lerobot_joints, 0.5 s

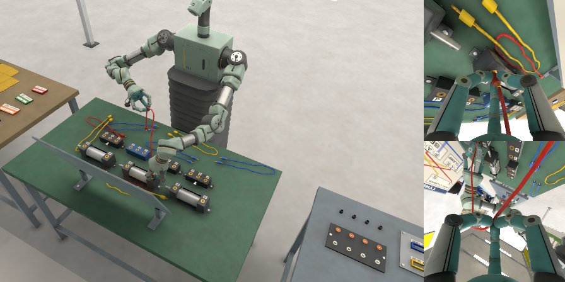R joints 38 51 -38 129 -111 52 64, 448 -74 280, 34 88 -34, -93 36 0, 2, tips 0 -12 133, 6 5 132, -6 5 131. L joints 60 8 -35 51 86 -108 -137, 658 84 87, 9 -35 -93, 96 -21 17, 9, tips 0 13 145, 9 -6 145, -12 -7 146. Torso joints 434. Base. Camera 1331 688 1234, -64 -29 -71, -46 88 6
{"right_j1.pos": 37.9, "right_j2.pos": 51.0, "right_j3.pos": -37.6, "right_j4.pos": 129.3, "right_j5.pos": -111.0, "right_j6.pos": 52.0, "right_j7.pos": 63.8, "right_grip.pos": 1, "right_thumb_x.pos": 0.0, "right_thumb_y.pos": -11.5, "right_thumb_z.pos": 133.3, "right_index_x.pos": 6.4, "right_index_y.pos": 5.0, "right_index_z.pos": 131.7, "right_middle_x.pos": -5.8, "right_middle_y.pos": 4.7, "right_middle_z.pos": 131.2, "left_j1.pos": 60.0, "left_j2.pos": 8.2, "left_j3.pos": -35.4, "left_j4.pos": 50.7, "left_j5.pos": 86.2, "left_j6.pos": -107.6, "left_j7.pos": -137.0, "left_grip.pos": 6, "left_thumb_x.pos": 0.0, "left_thumb_y.pos": 13.0, "left_thumb_z.pos": 145.4, "left_index_x.pos": 8.9, "left_index_y.pos": -5.7, "left_index_z.pos": 144.9, "left_middle_x.pos": -12.5, "left_middle_y.pos": -6.8, "left_middle_z.pos": 145.6, "t1.pos": 434.2, "forward.pos": 0.0, "left.pos": 0.0, "turn_left.pos": 0.0}

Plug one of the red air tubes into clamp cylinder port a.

{"right_j1.pos": 38.1, "right_j2.pos": 50.8, "right_j3.pos": -37.7, "right_j4.pos": 128.9, "right_j5.pos": -110.8, "right_j6.pos": 52.0, "right_j7.pos": 63.5, "right_grip.pos": 0, "right_thumb_x.pos": 0.0, "right_thumb_y.pos": -6.3, "right_thumb_z.pos": 129.5, "right_index_x.pos": 3.0, "right_index_y.pos": 1.8, "right_index_z.pos": 128.5, "right_middle_x.pos": -3.4, "right_middle_y.pos": 2.3, "right_middle_z.pos": 128.5, "left_j1.pos": 59.2, "left_j2.pos": 7.7, "left_j3.pos": -35.5, "left_j4.pos": 47.4, "left_j5.pos": 84.1, "left_j6.pos": -104.1, "left_j7.pos": -141.0, "left_grip.pos": 15, "left_thumb_x.pos": -1.0, "left_thumb_y.pos": -12.9, "left_thumb_z.pos": 127.7, "left_index_x.pos": -16.0, "left_index_y.pos": 9.3, "left_index_z.pos": 125.9, "left_middle_x.pos": 17.0, "left_middle_y.pos": 16.7, "left_middle_z.pos": 118.6, "t1.pos": 434.0, "forward.pos": 0.0, "left.pos": 0.0, "turn_left.pos": 0.0}
